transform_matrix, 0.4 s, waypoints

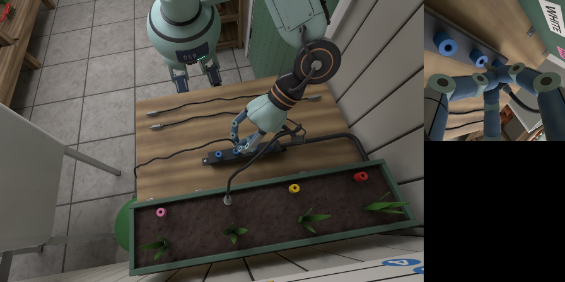R 566 20 867, 16 -60 -79, 3 -79 61, 1, tips 0 -4 140, 10 3 144, -11 2 145. Base. Camera 747 -68 1353, -40 4 -92, 28 96 -8
matrix: 0.987 0.030 0.155 0.566 0.118 -0.792 -0.599 0.020 0.105 0.610 -0.786 0.867; gripper: 0.001; thumb: 0.000 -0.004 0.140; index: 0.010 0.003 0.144; middle: -0.011 0.002 0.145
base: 0.000 0.000 0.000

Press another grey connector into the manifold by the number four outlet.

matrix: 0.988 0.030 0.155 0.566 0.118 -0.792 -0.599 0.020 0.104 0.610 -0.785 0.870; gripper: 0.000; thumb: 0.000 0.000 0.138; index: -0.007 -0.004 0.133; middle: 0.007 -0.004 0.134
